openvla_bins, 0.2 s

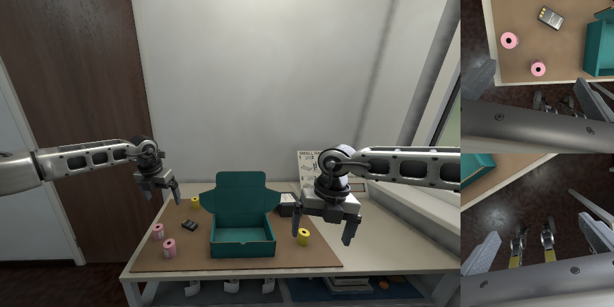R 232 211 398, 0 95 32, 97 7 -21, 110. L -240 160 548, 5 86 50, 98 7 -21, 110. Base. Head 13 19. Camera 565, 0 -95 -32

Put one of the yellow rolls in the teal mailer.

128 128 128 128 128 128 255 128 128 128 128 128 128 255 172 127 123 128 128
